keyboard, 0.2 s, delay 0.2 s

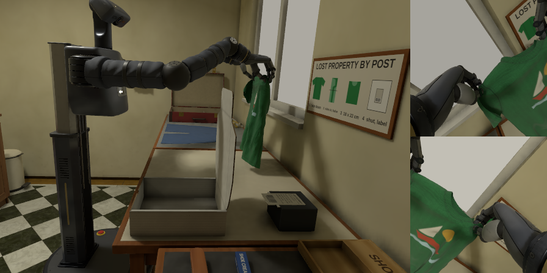R 264 16 1169, 45 88 12, 86 -47 21, 0, tips 18 44 122, 22 60 126, 3 58 126, -12 52 122, -27 53 109. L 249 15 1394, 46 88 -5, -88 47 10, 0, tips 16 -46 122, 22 -59 126, 4 -56 124, -12 -51 121, -28 -53 110. Base. Camera 442, 1 23 97, 100 -5 0

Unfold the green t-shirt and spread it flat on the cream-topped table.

R> a22 f19 s3 j2 L> a22 f19 s3 j2
